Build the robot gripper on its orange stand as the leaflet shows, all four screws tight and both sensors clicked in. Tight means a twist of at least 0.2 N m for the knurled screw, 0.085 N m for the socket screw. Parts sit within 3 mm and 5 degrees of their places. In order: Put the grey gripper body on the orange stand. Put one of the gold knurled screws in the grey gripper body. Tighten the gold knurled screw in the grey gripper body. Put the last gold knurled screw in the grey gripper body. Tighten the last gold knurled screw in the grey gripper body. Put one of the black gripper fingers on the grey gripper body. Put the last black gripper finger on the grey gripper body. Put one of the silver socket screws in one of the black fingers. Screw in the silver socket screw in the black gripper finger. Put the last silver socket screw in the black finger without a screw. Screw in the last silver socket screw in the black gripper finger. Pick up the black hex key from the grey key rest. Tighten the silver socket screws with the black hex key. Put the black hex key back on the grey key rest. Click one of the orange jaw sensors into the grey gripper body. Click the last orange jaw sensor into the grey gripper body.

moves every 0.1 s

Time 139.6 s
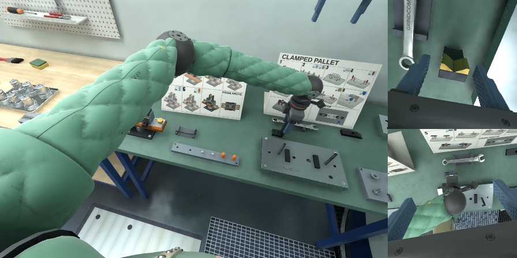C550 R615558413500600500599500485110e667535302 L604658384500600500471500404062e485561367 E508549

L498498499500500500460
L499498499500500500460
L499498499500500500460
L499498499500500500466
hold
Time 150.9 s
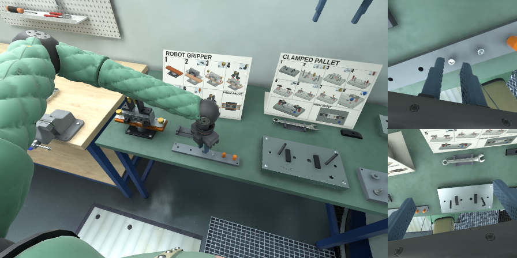C550 R616558413500600500599500485110e669535302 L511662357500600499566499425024e393561366 E508549

hold
hold
hold
hold
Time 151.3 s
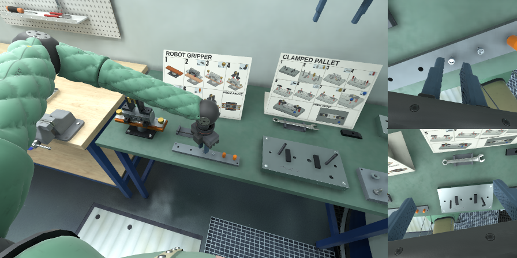C550 R617558413500600500599500485110e669535302 L511662357500600499566499424024e394561366 E508549

hold
L497499499
hold
hold
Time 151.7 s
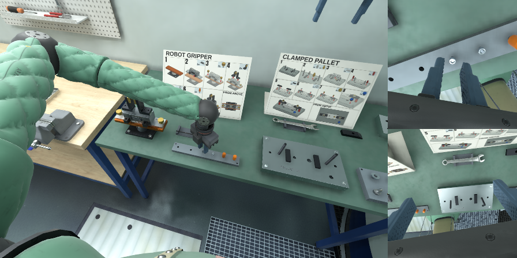C550 R616558413500600500599500485110e669535302 L510662357500600499566499424024e393561366 E508549

hold
L499499499
L499500499
L499505499501500500500
L499509499
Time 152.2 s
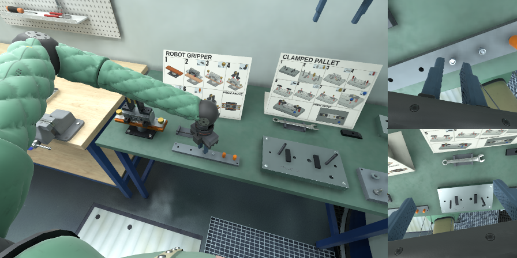C550 R616558413500600500599500485110e669535302 L510664357500600500566500424024e393562366 E508549

L499509499
L499507500
L499504499
hold
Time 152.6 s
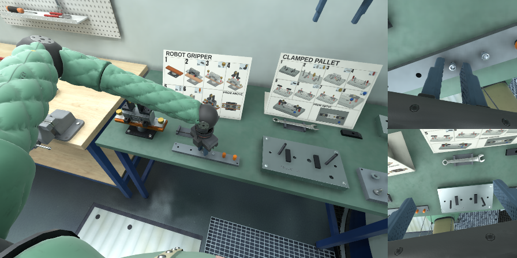C550 R616558413500600500599500485110e669535302 L511667357500600500566500424024e394564366 E508549

hold
L499498499501499500476
hold
L499499500500500500500
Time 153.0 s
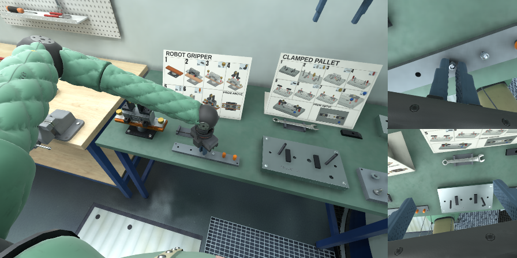C550 R616558413500600500599500485110e669535302 L511667357500600501566501425009e394564366 E508549

hold
L499499499
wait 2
L499490499
L497480500e500487501
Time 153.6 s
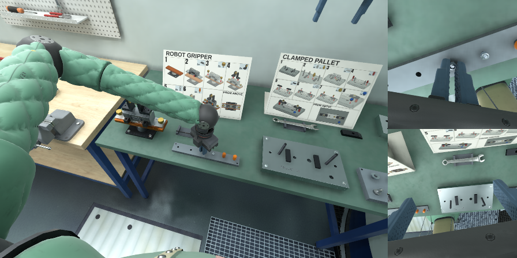C550 R616558413500600500599500485110e669535302 L511666357500600500566500425009e394564366 E508549

L489473502500497500500e488484497
L479470504500494500500e478485492
L466472508500491500500e466486486
L456476511499488500500e456488480
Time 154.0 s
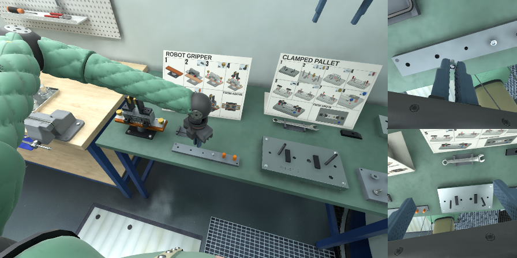C550 R616558413500600500599500485110e669535302 L502655359500600501572501430009e383556362 E508549

Re494501508 L451478512499486500500e454488476
L450478513500486500500e456487475
L450478513500486500500
L452478512500486500500
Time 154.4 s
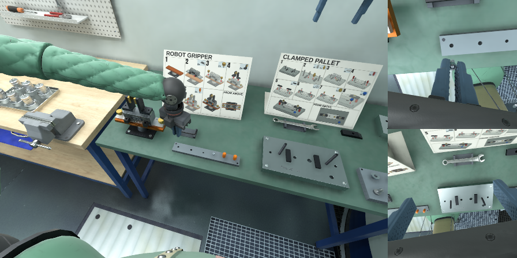C550 R617558413500600500599500485110e669534302 L481645366501600500585499447009e362550350 E508549

L451479512500486501500
L449480513500486501500e463490468
L450484513500486500500
L449487514500485500500
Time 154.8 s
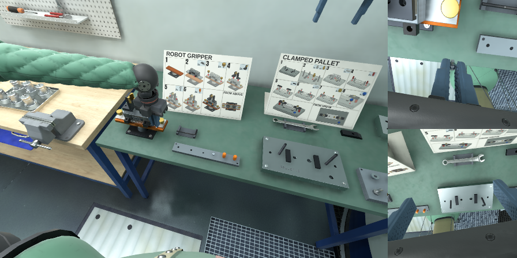C550 R617558413500600500599500485110e669535302 L460637372501600500594499467009e343547334 E508549

L448490514500485501500
L447490515500484501500e475500469
L448491515500484500500e476498469
Re495503508 L450491515500485500500e482500472
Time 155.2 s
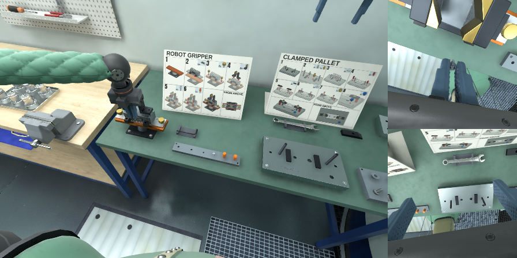C550 R617558414500600500599500485110e670535302 L437633379501600500600499490009e330547317 E508549

L452492515500485501500e486501478
L456493517500486501500e490504483
L473493523500490501500
L492496528500494501500
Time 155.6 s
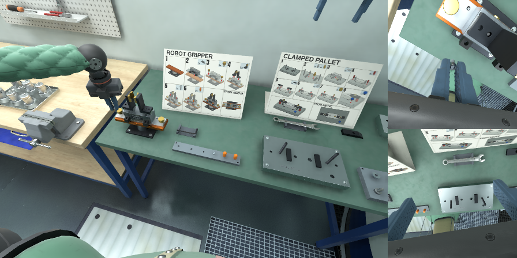C550 R617556414500600500599500485110e670535303 L419629387500600499600500510009e325546308 E508549

L508499529501497500500
L516502527501499500500e521496533
L516502518
L512501509
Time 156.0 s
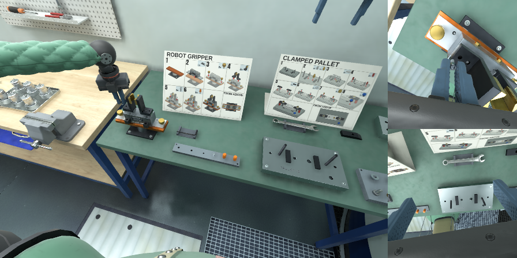C550 R617559414500600500599500485110e670536302 L424633398500600500599500512009e330547317 E508549

L506502501
hold
hold
hold
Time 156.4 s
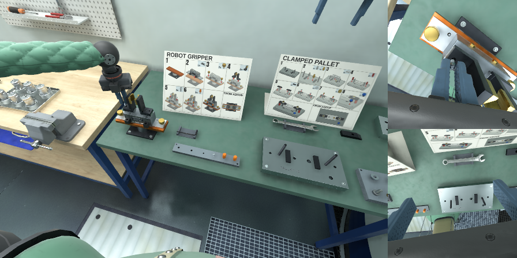C550 R617559413500600500599500485110e670536302 L425633399500600500599500512009e331547319 E508549

hold
hold
hold
L502498498
